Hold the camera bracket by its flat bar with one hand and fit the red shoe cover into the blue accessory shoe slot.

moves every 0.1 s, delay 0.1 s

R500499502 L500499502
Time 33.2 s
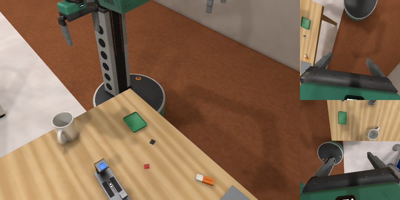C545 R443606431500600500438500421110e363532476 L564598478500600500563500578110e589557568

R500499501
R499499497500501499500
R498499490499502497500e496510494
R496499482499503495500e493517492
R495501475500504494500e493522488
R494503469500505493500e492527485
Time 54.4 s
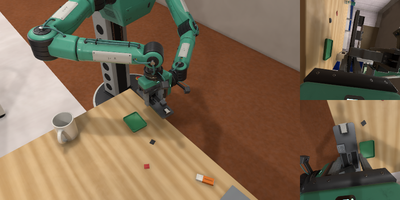C545 R505669415503600497419501442056e411607426 L498665418436500423499400501015e552664553

R500495501500500501500
hold
hold
R500495502
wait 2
L499498502501500499510
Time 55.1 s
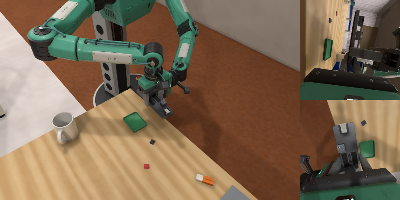C545 R505669415503600498419501442056e411607426 L498665418436499423500400501015e552665553

L499498502501500499508
L501498502
L503499504
L504498506
L505498507
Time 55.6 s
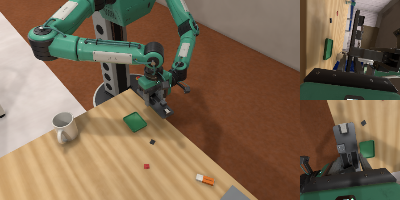C545 R505669415502600497419500442056e411607426 L498665419436501423499400500023e553664553

L504498506501500500500
L502499505
hold
hold
L500498501499500500477
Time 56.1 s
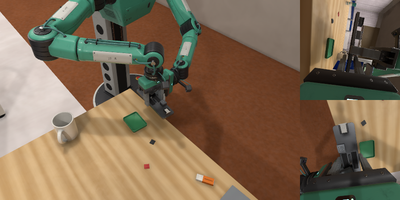C545 R505669415502600497419500442056e411607426 L500666421436501423499400499023e556664555

hold
L500498502500500500500
hold
hold
L499498502
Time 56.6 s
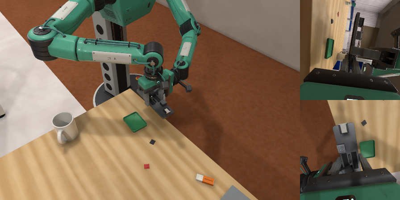C545 R505669415503600498419501442056e411607426 L500666420437501423500400500011e555664555

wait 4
L499497502
hold
hold
hold
R500495502500500500500
hold
R500496502
hold
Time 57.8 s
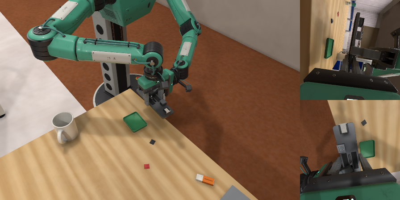C545 R505668415503600498419502441056e410607426 L500665420437501423499400499011e556664555

R500495502
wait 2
R500496502 L500499502500500499500
hold
R500499501500500500522
hold
R499497501
hold
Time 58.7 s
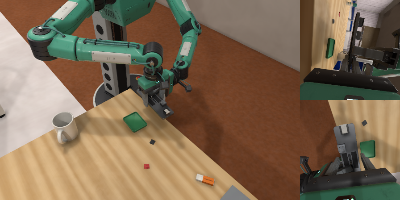C545 R505668415504600498419502441078e410607426 L500667421437503423499400498011e556663555

R499493502499500501500 L499494502
R500483501
R502469499499500501497
R503455499
R502453496500499501494
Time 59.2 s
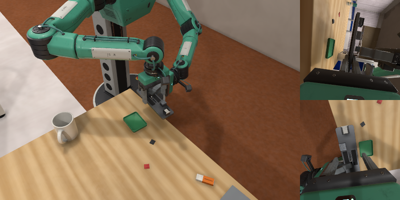C545 R505661415503600497419501442075e411605426 L500666420437503423498400498011e557663555

R500461490500496502500
R499478484500491504496
R497497478500487505500e511495498
R495510475500485506496
R494514473500484507500
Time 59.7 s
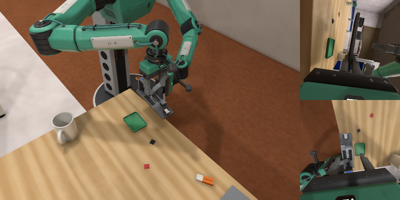C545 R506647407498600497427497432065e415600425 L500666421437502423498400498011e556663555

R494515473500484507496
R495515473501484506500
R495515473501484506496
R495515473501484507500
R494515472501484507496
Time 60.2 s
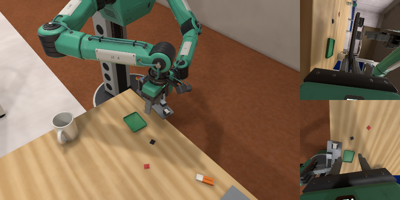C545 R503655391486599497451490413053e422602424 L500666421437503423498400498011e556663555

R494515473502484506500
R494515473503484506496
R495515473503484507500e526503498
R495515472503484507496e528502500
R495513472503485506500
